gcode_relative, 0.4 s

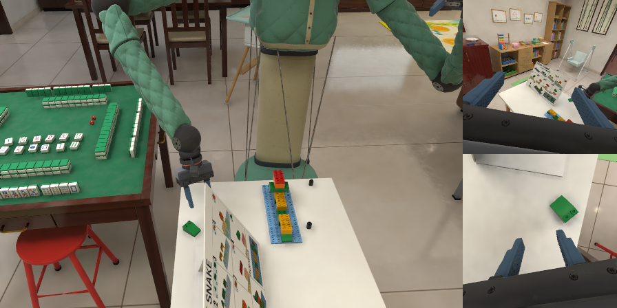R 820 -305 55, 32 20 -93, 53 -85 0, 53. L 658 344 603, 78 -61 -15, -63 -77 -11, 110. Camera 1581 -135 852, -78 -7 -62, -9 100 0

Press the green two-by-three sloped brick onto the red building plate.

T1 G91 G1 X41.4 Y-10.7 Z9.8 A0.0 B0.2 C16.2 S52.8
T2 G91 G1 X0.5 Y0.0 Z-0.3
